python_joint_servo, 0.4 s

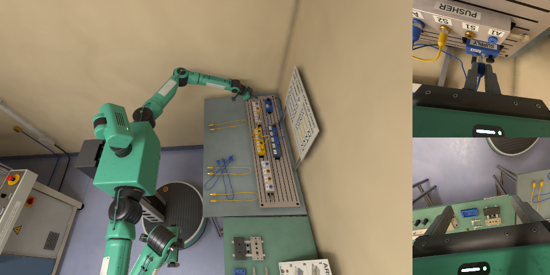R joints 98 90 -62 139 119 -113 54, 299 -385 373, 0 0 -100, 0 100 0, 110. L joints 83 66 -101 71 83 -26 14, 754 603 130, 72 2 -69, -3 100 -1, 14. Torso joints 706. Base. Camera 527 -484 1298, -10 55 -83, 99 0 -12
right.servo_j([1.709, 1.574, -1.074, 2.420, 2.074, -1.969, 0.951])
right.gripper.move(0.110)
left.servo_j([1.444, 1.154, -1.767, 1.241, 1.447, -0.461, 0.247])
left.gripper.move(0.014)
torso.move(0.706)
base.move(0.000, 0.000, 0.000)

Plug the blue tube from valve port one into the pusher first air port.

right.servo_j([1.709, 1.575, -1.074, 2.421, 2.075, -1.969, 0.951])
left.servo_j([1.369, 1.112, -1.744, 1.127, 1.538, -0.376, 0.144])
left.gripper.move(0.000)
